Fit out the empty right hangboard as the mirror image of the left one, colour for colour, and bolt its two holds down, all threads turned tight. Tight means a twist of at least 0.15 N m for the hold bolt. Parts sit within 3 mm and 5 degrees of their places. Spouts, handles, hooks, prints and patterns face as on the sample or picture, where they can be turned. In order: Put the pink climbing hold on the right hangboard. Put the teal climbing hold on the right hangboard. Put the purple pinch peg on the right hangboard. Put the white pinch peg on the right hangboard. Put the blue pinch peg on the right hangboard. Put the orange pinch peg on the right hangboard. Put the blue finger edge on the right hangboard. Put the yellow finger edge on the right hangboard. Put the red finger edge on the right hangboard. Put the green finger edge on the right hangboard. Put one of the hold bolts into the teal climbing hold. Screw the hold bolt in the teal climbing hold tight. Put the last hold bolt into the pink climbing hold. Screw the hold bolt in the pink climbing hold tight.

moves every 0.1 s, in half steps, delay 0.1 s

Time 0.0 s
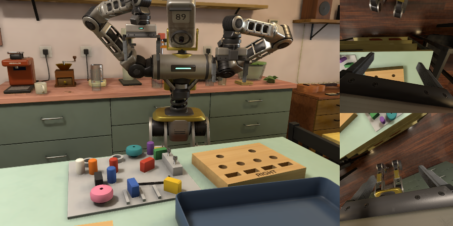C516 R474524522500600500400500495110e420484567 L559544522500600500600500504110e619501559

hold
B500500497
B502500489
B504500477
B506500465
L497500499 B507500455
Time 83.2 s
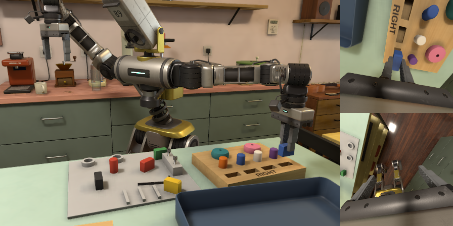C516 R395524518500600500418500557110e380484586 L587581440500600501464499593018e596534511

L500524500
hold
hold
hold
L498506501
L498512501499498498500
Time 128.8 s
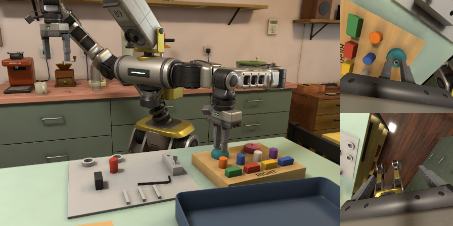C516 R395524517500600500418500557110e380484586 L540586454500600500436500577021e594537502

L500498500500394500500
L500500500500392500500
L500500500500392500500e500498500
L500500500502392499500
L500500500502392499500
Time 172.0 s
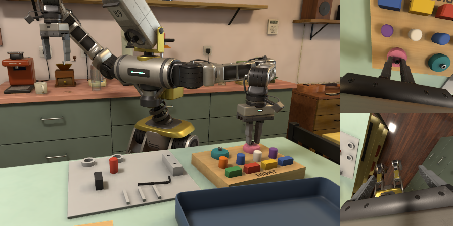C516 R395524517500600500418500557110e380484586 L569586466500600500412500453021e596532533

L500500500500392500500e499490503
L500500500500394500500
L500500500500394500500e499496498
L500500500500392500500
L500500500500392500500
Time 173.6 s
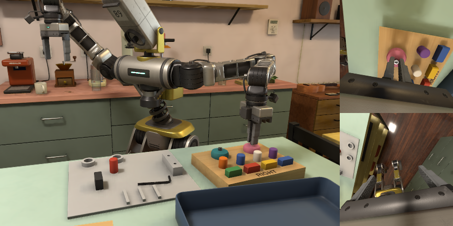C516 R395524517500600500418500557110e380485586 L569586466500600500531500405012e596528533

L500500500500598500500
L500500500500606500500e501512497
L501500502500606500500
L501500502500608500500e501510502
L501500502500608500500
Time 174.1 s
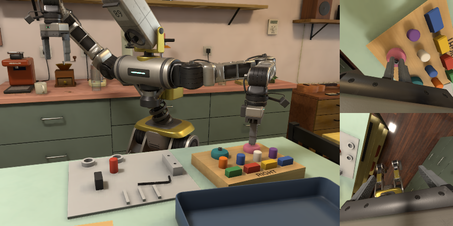C516 R395524517500600500418500557110e380484586 L569586465500600500442500418012e596531533

L501500502500608500500e501510502
L501500502500608500500
L501500502500608500500e501510502
L501502502500608500500
L502502504500608500500e501510502
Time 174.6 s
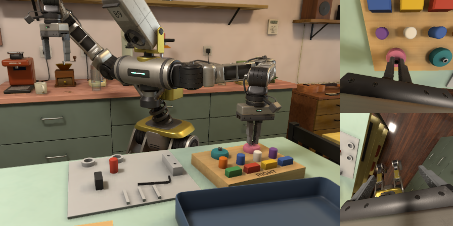C516 R395524517500600500418500557110e380485586 L569586465500600500400500506012e596533532

L502502504500606500500
L502502504500606500500e500512500
L503502503500608500500
L503502503500608500500
L503502503499608498500e499510498
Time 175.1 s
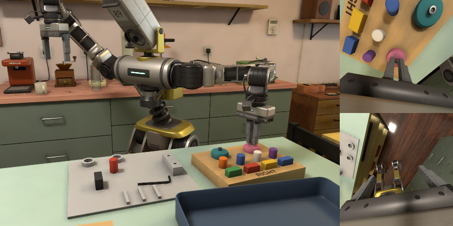C516 R395524517500600500418500557110e380485586 L569586465499600500443500582012e596535532

L503502501499608498500
L503502501500608500500
L503502501500606500500e500506500
L503502501499606498500
L503502501499608498500e500510500
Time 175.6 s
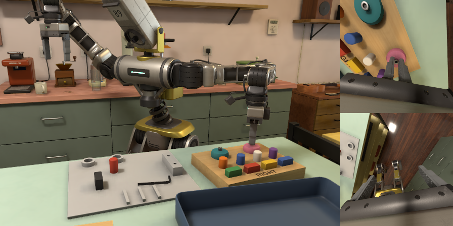C516 R395524517500600500418500557110e380484586 L569586466499600500539500592012e596537532

L503502501500608500500
L503502501500608500500e502506499
L502502499500608500500
L502502499500608500500e500508500
L502502499498584501500
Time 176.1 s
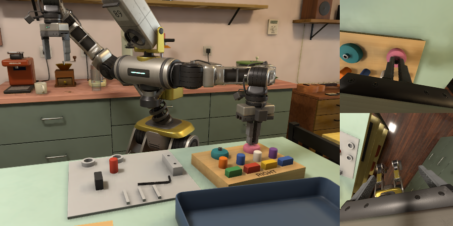C516 R395524517500600500418500557110e380484586 L569586466500600500599500516012e596538532

L502502499500540500500
hold
hold
L502502499500500500510
hold
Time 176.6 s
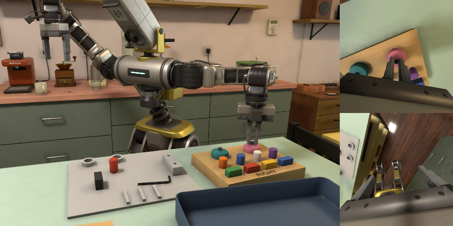C516 R395524518500600500418500557110e380485586 L569586466500600500597500477012e596539532

L500502500
hold
L500498500500492500500
L500500500500454500500
L500500500500414500500e501496502
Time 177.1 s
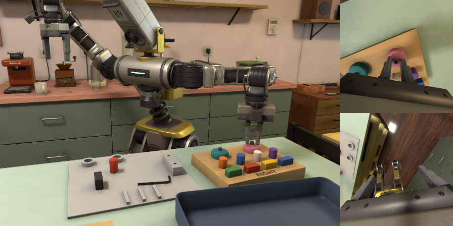C516 R395524517500600500418500557110e380485586 L569586466500600501598500479022e596539532

L500500500500396500500
L500500500500394500500e501500502
L500500500500392500500
L500500500500392500500e500500500
L500500500500392500500
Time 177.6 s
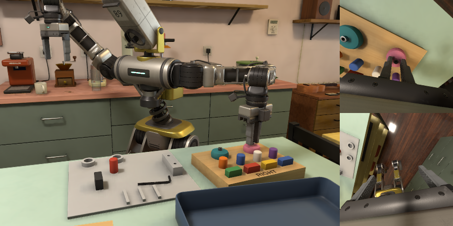C516 R395524517500600500418500557110e380484586 L569586466500600500576500565022e596538532

L500500500500392500500
L500500500500392500500e499496498
L500500500500394500500
L500500500500394500500e499498498
L500500500500392500500
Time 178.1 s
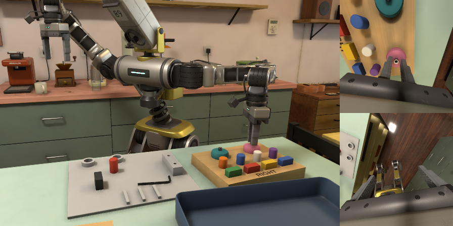C516 R395524517500600500418500557110e380485586 L569586466500600500486500599022e596536532

L500500500500392500500
L500500500500392500500e499496498
L500500500500392500500
L500500500500392500500
L500500500500392500500e499494498
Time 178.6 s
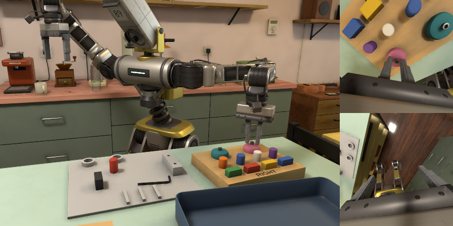C516 R395524517500600500418500557110e380484586 L569586466500600500405500531022e596533533

L500500500500394500500
L500500500500394500500
L500500500500392500500e499490503
L498500501500392500500e499500498
L500500500500392500500
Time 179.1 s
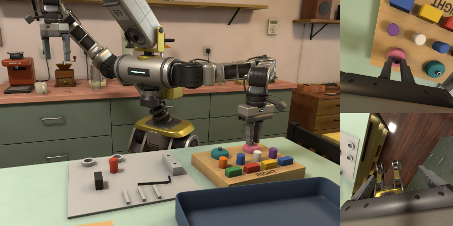C516 R395524517500600500418500557110e380484586 L569586466500600500417500445022e596532533

L500500500500392500500
L500500500500392500500e498490501
L500500500500394500500
L500500500500400500500e499494498
L500500500500436500500
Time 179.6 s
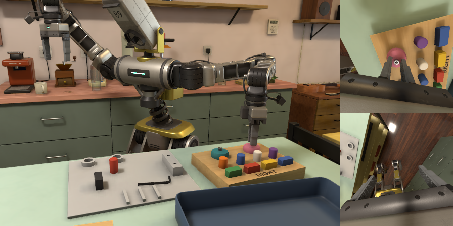C516 R395524517500600500418500557110e380485586 L569586466500600500502500400022e596529533

hold
L500500500
hold
L500500500500500500478
hold
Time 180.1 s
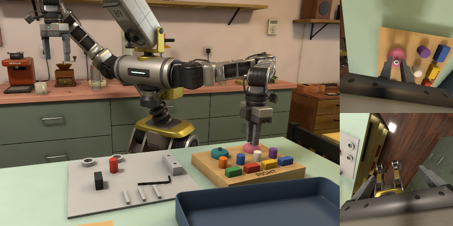C516 R395524517500600500418500557110e380484586 L569586466500600500530500404022e596529533

hold
hold
L500500500501508502500
L500500500501546502500
L500500500500584500500e501512497
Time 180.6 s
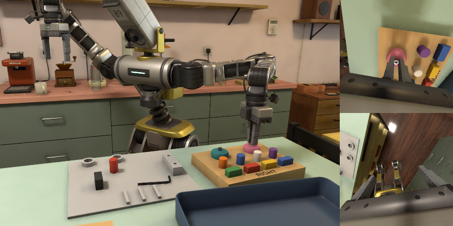C516 R395524517500600500418500557110e380484586 L569586466500600500516500401012e596529533

L500500500500602500500
L500500500500608500500
L501500502500608500500e501510502
L501500502500608500500
L501500502500608500500e501512502
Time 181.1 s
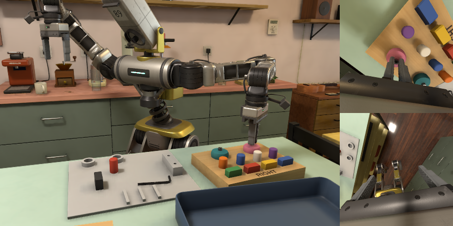C516 R395524517500600500418500557110e380485586 L569586465500600500426500432012e596532533

L501500502500608500500
L501500502500606500500e502508504
L501500502500606500500
L501500502500608500500e502508504
L502500504500608500500
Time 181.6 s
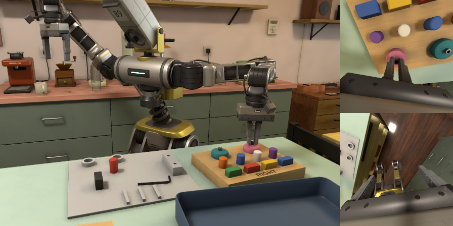C516 R395524517500600500418500557110e380485586 L569586465500600500401500516012e596533532

L502500504500608500500e500512500
L503500503500608500500
L503500501500608500500e502512504
L503500501500606500500
L503500501500606500500
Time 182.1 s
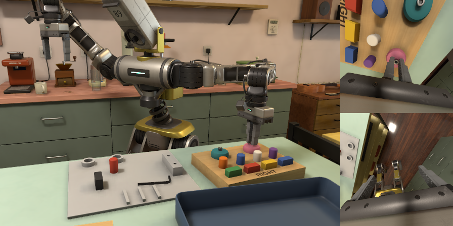C516 R395524517500600500418500557110e380484586 L569586465500600500461500592012e596536532

L503500501500608500500e501508502
L503500501500608500500
L503502501500608500500e500508500
L503502501500606500500
L502502499500606500500e502508504
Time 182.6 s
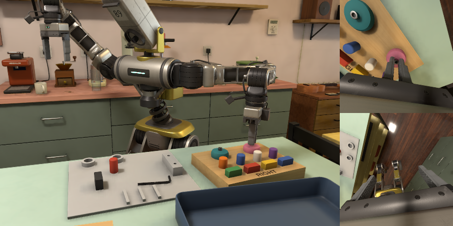C516 R395524518500600500418500557110e380484586 L569586466500600500557500582012e596537532

L502502499500608500500
L502502499500608500500e503506501
L502502499500608500500
L502502499500600500500e498506501
L502502499500562500500
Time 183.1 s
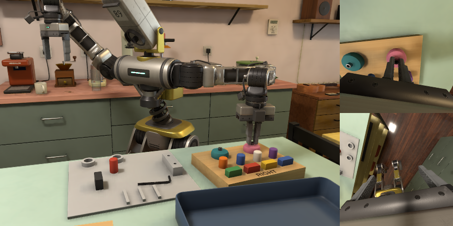C516 R395524518500600500418500557110e380484586 L569586466500600500599500487012e596539532

L502502499500522500500
hold
hold
L502500499500500500510
L502500499500500500509
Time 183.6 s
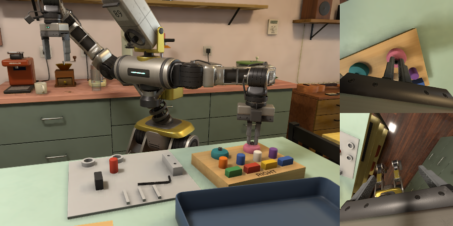C516 R395524518500600500418500557110e380484586 L569586466500600500597500477012e596539532

hold
hold
L498500501500492500500
L500500500500454500500
L500500500500414500500e502498499
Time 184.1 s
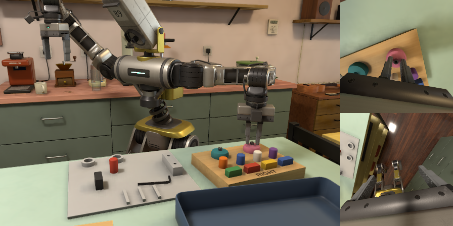C516 R395524517500600500418500557110e380484586 L569586466500600500599500483021e596539532

L500500500500396500500
L499500498500394500500e502500499
L500500500500392500500
L500500500498392501500e499496503
L500500500498392501500
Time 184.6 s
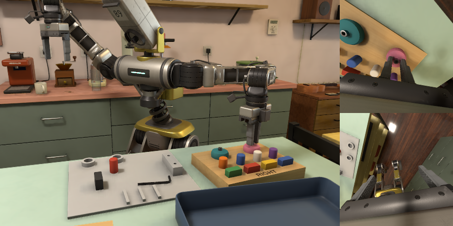C516 R395524517500600500418500557110e380484586 L569586466500600500569499572021e596538532

L500500500500392500500e500496500
L500500500500392500500
L500500500500394500500e499494498
L500500500500394500500
L500500500500392500500e500498500
